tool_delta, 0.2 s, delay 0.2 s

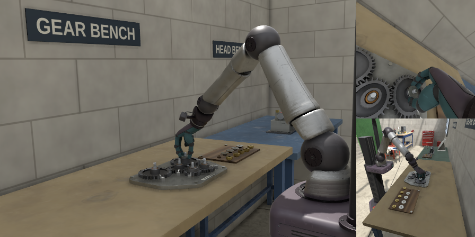R 16 340 1367, 0 100 0, -68 0 73, 27, tips 15 24 125, 24 66 125, 6 66 125, -10 43 56, -22 41 51. Base. Camera 1241, 0 14 99, 100 3 0

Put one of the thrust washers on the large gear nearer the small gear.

R499500481500500500507t500496500i500504500m500505501r500499500l500500500 B500500500
